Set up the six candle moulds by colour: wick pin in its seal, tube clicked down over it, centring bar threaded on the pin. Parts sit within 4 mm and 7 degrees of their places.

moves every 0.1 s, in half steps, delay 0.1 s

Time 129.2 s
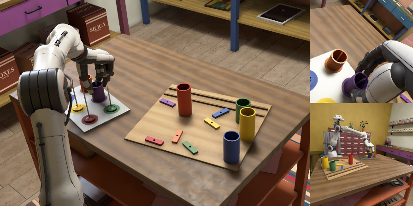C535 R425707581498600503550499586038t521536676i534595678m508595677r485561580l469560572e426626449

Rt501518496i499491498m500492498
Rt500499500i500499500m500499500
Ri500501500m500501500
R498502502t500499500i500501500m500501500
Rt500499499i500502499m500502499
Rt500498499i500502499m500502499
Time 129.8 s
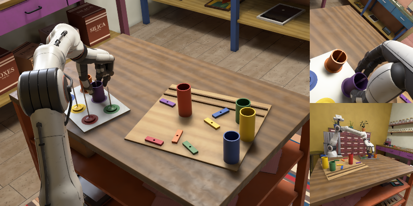C535 R425706581498600503550498586043t521533676i535597678m508598678r485561580l469560572e426626449

Rt500495500i499507500m500507500r500497504l501497503
Rt500496501m500506501r501496505l500498504
Ri499504500m500504501r500499507l501497508
Rr500499505l501500505
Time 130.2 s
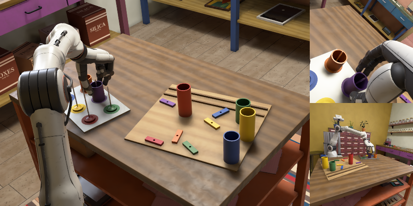C535 R425706581498600503550499587054t521529676i534604678m508604678r486558585l469557577e426626449

Rl501500503
Rr500500503l500500502
Rm501500500r500500503l500500502
Rr500500503l500500502
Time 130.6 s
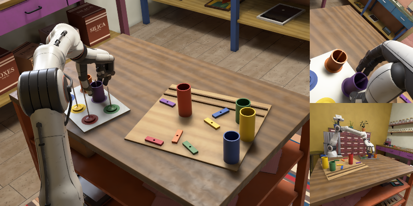C535 R425706581498600503550499587054t521529677i533604678m509604678r486558590l469556581e426626449

Rr500500503l501500502
R501496504r500500503
R501484504l501499502
R502468502
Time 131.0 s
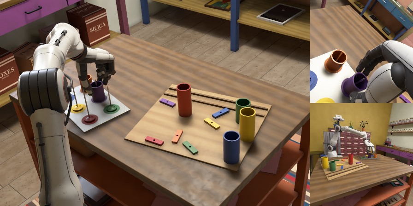C535 R425705581498600503550499586054t521529677i533604678m509604678r486557593l470556583e426626449

R504454501
R522448496
R546452487500502498500
R571460478500504500500
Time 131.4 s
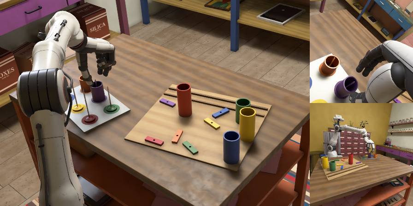C535 R429695579498600503550498586054t521529677i533604678m509604678r486557593l470556584e426625446

R586470472498504500500
R595480466498506498500
R599488465498506498500
R599492465498504500500
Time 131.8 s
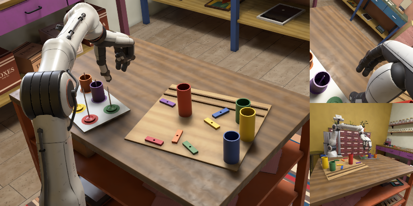C535 R448688572499600503554498584054t521529677i533604678m509604678r486557593l470556584e431622439

R600496467498504498500
R600498467498506498500
R598498467500506498500
R601500465500506498500
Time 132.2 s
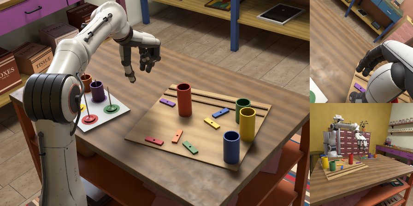C535 R471686564498600502556499583054t521529677i533604678m509604678r486557593l470556584e435621434

R599500465498506498500
R599500465498506498500
R602500467
R602502467500504498500
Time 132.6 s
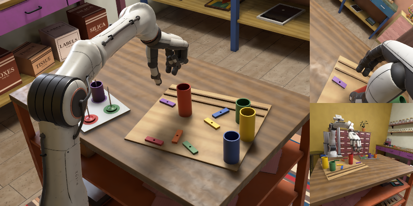C535 R496686554499600502559500580054t521529677i533604678m509604678r486557593l470556584e439620431

R600504467498506498500
R599504465498506498500
R601504465500506498500
R601508465500506498500
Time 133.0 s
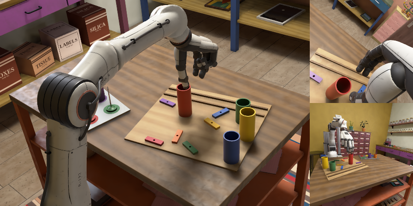C535 R515686547498600501562500578054t521529677i533604678m509604678r486557593l470556584e443621432

R600508467500506498500
R598514467498506498500
R596518468
R584524472500504498500
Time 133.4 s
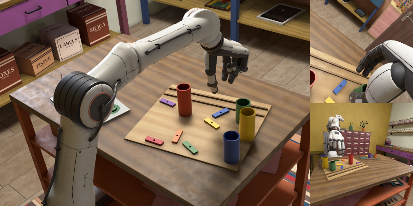C535 R540688537498600500565501576054t521529677i533604678m509604678r486557593l470556584e453624435

R567528477499504496500
R544530486
R523528494500502498500
R508522500
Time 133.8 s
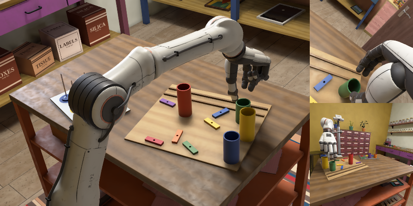C535 R551693533499600500566500575054t521529677i533604678m509604678r486557593l470556584e457626436

R502512502
hold
hold
R499504504
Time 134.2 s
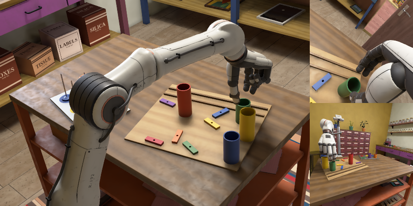C535 R551695533500600500567500574054t521529677i533604678m509604678r486557593l470556584e458626436

hold
hold
R499504504
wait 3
R500512502
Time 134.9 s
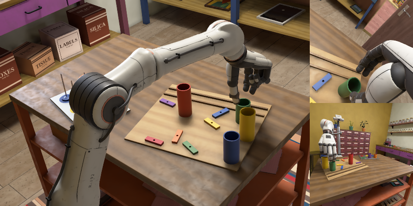C535 R551695533500600500567500574054t521529677i533604678m509604678r486557593l470556584e458626436

R500526502
R500540502
R500544502
R498538502
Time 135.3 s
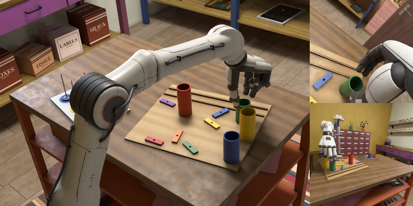C535 R551701533500600500567500574054t521529677i533604678m509604678r486557593l470556584e458626437

R498526502
R498514502
R500506502
hold
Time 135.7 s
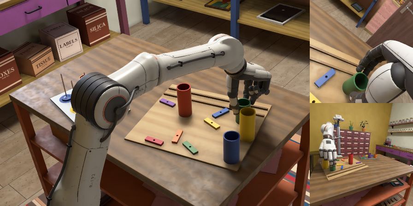C535 R551705533500600500567500574054t521529677i533604678m509604678r486557593l470556584e458626437

Rt500503500i500498500m500497500
Rt500505500i500496500m500495500
Rt500505500m500495500
Rt500505500i500496500m500495500
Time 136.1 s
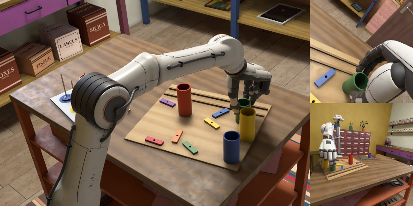C535 R551705533500600500567500574046t521533677i533600678m509600678r486557593l470556584e458626437

Rt500504500i500496500m500495500
Rt500499500m500499500
Rt500501499i500501500
Rt501514497i499496499m499494498r500500498l500500499
Rt502529493i499489498m499487496r500500496l501500496
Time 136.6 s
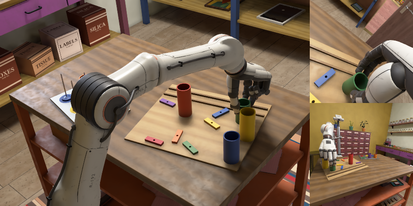C535 R551705533500600500567500574044t521533677i534598678m509598678r486557593l470556584e458626437

Rt503536489i498483496m499482493r500500496
Rr500500496l501501496
Rt503534489i498482495m499481493r500500496l501501496
Rr500501496
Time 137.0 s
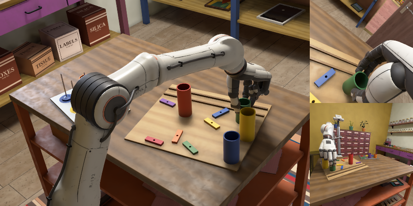C535 R551705533500600500567500574039t522537676i534597678m509597678r486557589l470556580e458626437

Rm500481493r500501496l500501497
Rr500501496l500501497
hold
Rr499501496l500501497
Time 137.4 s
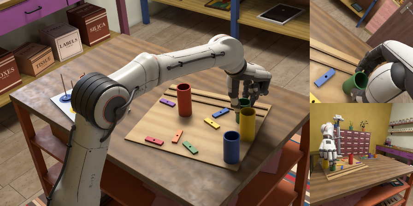C535 R551705533500600500567500574039t522537676i534597678m509597678r486558583l470558575e458626437

hold
hold
R500502502r500502499l500501499
hold
hold
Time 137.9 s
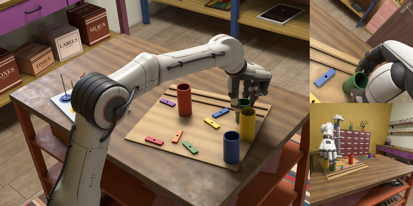C535 R551705533500600500567500574039t522537676i534597678m509597678r486559580l469559573e458626437

hold
R499488504
R497472505
R489444506
R477424508
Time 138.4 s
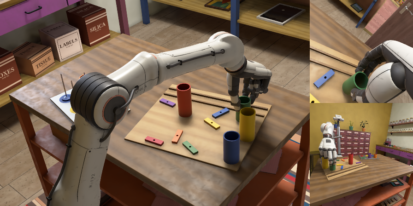C535 R551702533500600500567500574039t522537676i534597678m509597678r486560580l469559572e458626436

R460414514500496500500
R443418521498494500500
R425432524498494500500
R412448529498492500500
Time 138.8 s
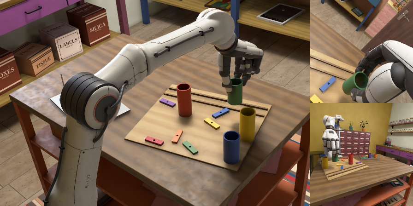C535 R541682535500600500565500576039t522537676i534597678m509597678r486560580l469559572e451623433

R402462531498492500500
R398472531500492502500
R396482530500492502500
R396490532498490502500
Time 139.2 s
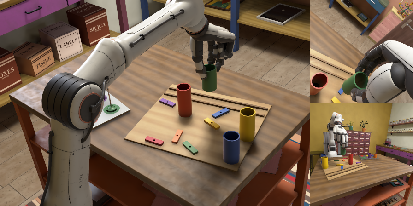C535 R519673541501600500560499580039t522537676i534597678m509597678r486560580l469559572e443620429

R394498532498490502500
R394502532500492502500
R394504530500492502500
R392506531498490502500
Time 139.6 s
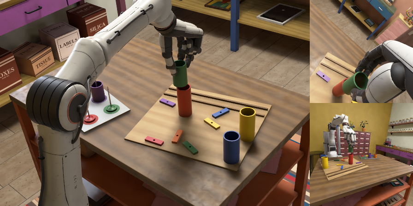C535 R496672548501600500555499583039t522537676i534597678m509597678r486560580l469559572e437619426

R394508532498490502500
R394508532500492502500
R396508532500492502500
R394508532500490502500
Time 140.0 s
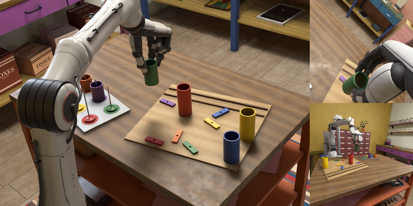C535 R472673554500600500550500587039t522537676i534597678m509597678r486560580l469559572e434619425

R394510532500490500500
R398510529500492500500
R407510528500492502500
R419512525500492502500
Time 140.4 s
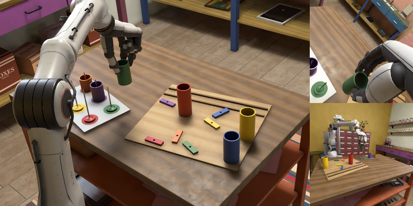C535 R450675560501600500544499590039t522537676i534597678m509597678r486560580l469559572e431619428

R443512519
R466510513498498502500
R487506507
R497504505
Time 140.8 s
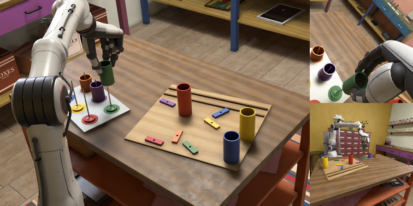C535 R439676563501600500541500591039t522537676i534597678m509597678r486560580l469559572e430620430

hold
hold
R500516502502500502500t502534489i497482495m500482494r499501499
R498532500504500501500
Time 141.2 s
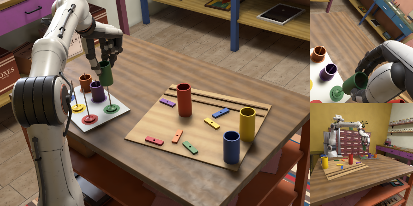C535 R438677563500600500541500591039t522537676i534597678m509597678r486560580l469559572e430619430

R498556500
R498576502
R500586502
R500582502500500502500
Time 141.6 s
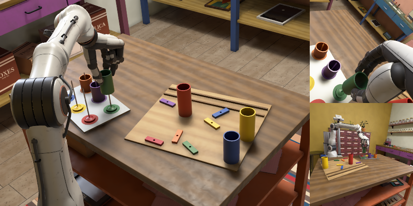C535 R438690563500600501541499591039t521537676i534597678m510597678r485561579l469560572e430619429

R498562502
R498540502
R498518502
R500508502
